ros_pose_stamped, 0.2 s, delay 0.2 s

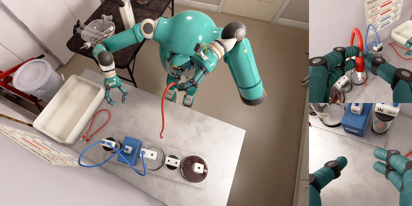R 518 -238 276, 53 28 -80, 47 -88 0, 40, tips 0 -29 146, 12 28 147, -12 28 147. L 467 80 541, 76 -52 -39, -62 -75 -22, 8, tips 0 13 145, 12 -11 146, -12 -13 147. Base. Camera 746 148 1006, -35 -24 -90, -37 92 -10
right_pose: {position: {x: 0.5176, y: -0.2377, z: 0.2758}, orientation: {x: -0.922, y: -0.228, z: -0.304, w: 0.074}}
right_gripper: {position: 0.0398}
right_thumb: {thumb_x: 0.0000, thumb_y: -0.0292, thumb_z: 0.1457}
right_index: {index_x: 0.0115, index_y: 0.0276, index_z: 0.1467}
right_middle: {middle_x: -0.0115, middle_y: 0.0279, middle_z: 0.1465}
left_pose: {position: {x: 0.4666, y: 0.0797, z: 0.5409}, orientation: {x: 0.762, y: -0.337, z: 0.544, w: 0.099}}
left_gripper: {position: 0.0081}
left_thumb: {thumb_x: 0.0000, thumb_y: 0.0131, thumb_z: 0.1453}
left_index: {index_x: 0.0115, index_y: -0.0112, index_z: 0.1465}
left_middle: {middle_x: -0.0115, middle_y: -0.0130, middle_z: 0.1468}
base: {forward: 0.0000, left: 0.0000, turn_left: 0.000}

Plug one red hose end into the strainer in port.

right_pose: {position: {x: 0.5175, y: -0.2377, z: 0.2758}, orientation: {x: -0.922, y: -0.228, z: -0.304, w: 0.075}}
right_gripper: {position: 0.0399}
right_thumb: {thumb_x: 0.0000, thumb_y: -0.0293, thumb_z: 0.1457}
right_index: {index_x: 0.0115, index_y: 0.0276, index_z: 0.1466}
right_middle: {middle_x: -0.0115, middle_y: 0.0280, middle_z: 0.1465}
left_pose: {position: {x: 0.4518, y: 0.0413, z: 0.6123}, orientation: {x: 0.773, y: -0.308, z: 0.522, w: 0.188}}
left_gripper: {position: 0.0000}
left_thumb: {thumb_x: 0.0000, thumb_y: -0.0080, thumb_z: 0.1350}
left_index: {index_x: 0.0115, index_y: 0.0041, index_z: 0.1398}
left_middle: {middle_x: -0.0115, middle_y: 0.0042, middle_z: 0.1399}
